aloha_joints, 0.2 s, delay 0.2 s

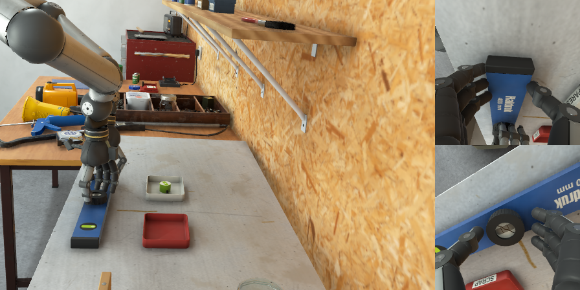R joints 57 55 -89 101 -65 -24 84, 427 -294 790, 1 1 -100, 68 73 1, 68, tips 0 -43 145, 23 42 147, 0 42 147, -23 42 146. L joints 67 -5 -107 56 -53 2 -50, 484 -134 772, -10 -28 -96, 94 -35 1, 53, tips 0 36 145, 23 -36 147, 0 -34 146, -23 -29 147. Torso joints 821. Base. Camera 147 -1470 1320, 45 84 -30, 89 -45 8
[1.169, -0.093, -1.868, 0.972, -0.931, 0.031, -0.867, 0.42, 0.000, 0.036, 0.145, 0.023, -0.036, 0.147, 0.000, -0.034, 0.146, -0.023, -0.029, 0.147, 0.991, 0.953, -1.561, 1.770, -1.143, -0.414, 1.473, 0.54, 0.000, -0.043, 0.145, 0.023, 0.042, 0.147, 0.000, 0.042, 0.147, -0.023, 0.042, 0.146, 0.821, 0.000, 0.000, 0.000]

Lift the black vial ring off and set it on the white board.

[1.169, -0.100, -1.871, 0.962, -0.937, 0.030, -0.863, 0.30, 0.000, 0.009, 0.137, 0.023, -0.016, 0.142, 0.000, -0.015, 0.142, -0.023, -0.021, 0.146, 0.920, 0.950, -1.462, 1.767, -1.188, -0.440, 2.296, 0.54, 0.000, -0.044, 0.145, 0.023, 0.042, 0.147, 0.000, 0.043, 0.147, -0.023, 0.042, 0.146, 0.820, 0.000, 0.000, 0.000]
